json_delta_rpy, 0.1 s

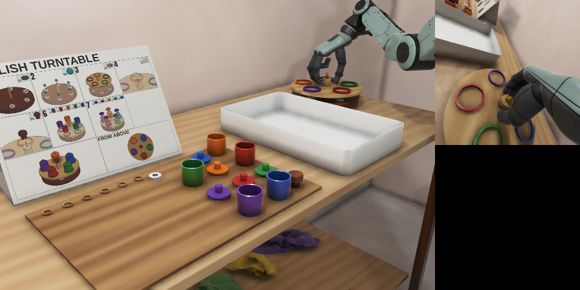R 672 -264 886, -1 2 -100, 64 77 0, 44, tips 20 24 148, 31 88 150, 8 87 150, -13 49 79. Base. Camera -123 1044 1245, 67 -64 -38, -69 -72 -1

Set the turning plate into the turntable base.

{"arm": {"grip": 0.27, "thumb": {"thumb_x": 0.0, "thumb_y": 4.2, "thumb_z": 0.0}, "index": {"index_x": 0.0, "index_y": -4.1, "index_z": 0.0}, "middle": {"middle_x": 0.0, "middle_y": -3.1, "middle_z": 0.0}}}
